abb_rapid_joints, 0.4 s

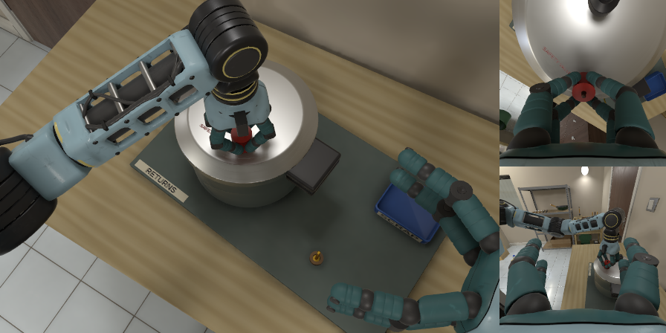R joints 34 19 -1 101 -74 89 -133, 475 -90 436, -1 100 -7, 100 1 -4, 112, tips 19 -66 131, 19 66 131, -19 66 131, -19 -66 131. L joints 64 12 -45 62 48 -107 165, 587 133 211, 0 0 -100, 67 -74 0, 6, tips 19 12 129, 19 -10 130, -19 -7 130, -19 10 130. Torso joints 794. Base. Camera 344 -61 807, 32 24 -92, 52 -86 -5
T_ROB_R: MoveAbsJ [33.5,18.9,-0.9,101.5,-74.1,88.6,-133.5], vmax, fine, tool0;
T_ROB_R: g_MoveTo 111.7;
T_ROB_R: Set_thumb [18.6,-65.9,131.2];
T_ROB_R: Set_index [18.6,65.7,131.2];
T_ROB_R: Set_middle [-18.6,65.7,131.2];
T_ROB_R: Set_ring [-18.6,-65.7,131.2];
T_ROB_L: MoveAbsJ [64.2,12.1,-45.3,61.7,47.6,-107.4,164.6], vmax, fine, tool0;
T_ROB_L: g_MoveTo 5.9;
T_ROB_L: Set_thumb [19.3,12.1,129.5];
T_ROB_L: Set_index [18.6,-10.1,130.2];
T_ROB_L: Set_middle [-18.6,-7.3,130.3];
T_ROB_L: Set_ring [-18.6,9.8,130.2];
Set_torso [793.5];
Set_base [0.0,0.0,0.0];

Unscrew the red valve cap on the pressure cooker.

T_ROB_L: MoveAbsJ [64.3,12.1,-45.3,61.6,47.6,-107.4,164.5], vmax, fine, tool0;
T_ROB_L: g_MoveTo 23.6;
T_ROB_L: Set_thumb [18.7,20.0,131.4];
T_ROB_L: Set_index [18.6,-20.6,131.4];
T_ROB_L: Set_middle [-18.6,-21.1,131.6];
T_ROB_L: Set_ring [-18.6,20.2,131.3];
